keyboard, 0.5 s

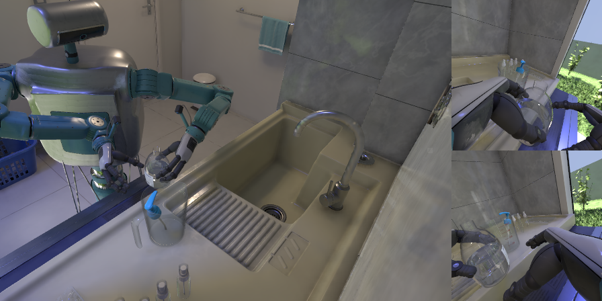R -245 621 679, 85 50 -18, -18 -6 -98, 96, tips 15 -12 123, 21 101 126, 4 106 126. L -157 581 683, -77 60 -20, -25 0 97, 76, tips 15 -1 125, 21 -91 126, 3 -93 125. Camera 687, 5 59 81, 100 -8 0

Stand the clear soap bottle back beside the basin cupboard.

R> a22 r3 L> d67 r3 s12 q19 x15
